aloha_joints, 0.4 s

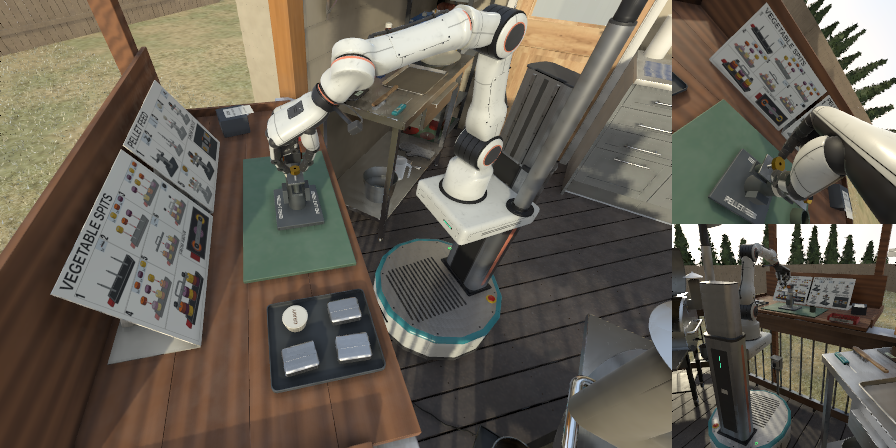R joints -10 8 88 -46 63 8, 681 19 1164, -3 -25 -97, 99 -16 1, 11, tips 21 43 176, 22 87 178, 9 64 89, -14 61 80, -31 59 73. Torso joints 492. Base. Camera 819 696 1649, -25 -66 -71, -94 35 0
[-0.167, 0.138, 1.542, -0.796, 1.096, 0.132, 0.08, 0.021, 0.043, 0.176, 0.022, 0.087, 0.178, 0.009, 0.064, 0.089, -0.014, 0.061, 0.080, -0.031, 0.059, 0.073, 0.492, 0.000, 0.000, 0.000]

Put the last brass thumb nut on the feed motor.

[-0.166, 0.141, 1.579, -0.797, 1.051, 0.171, 0.00, 0.021, 0.049, 0.175, 0.022, 0.080, 0.176, 0.009, 0.064, 0.090, -0.014, 0.061, 0.080, -0.030, 0.059, 0.072, 0.492, 0.000, 0.000, 0.000]
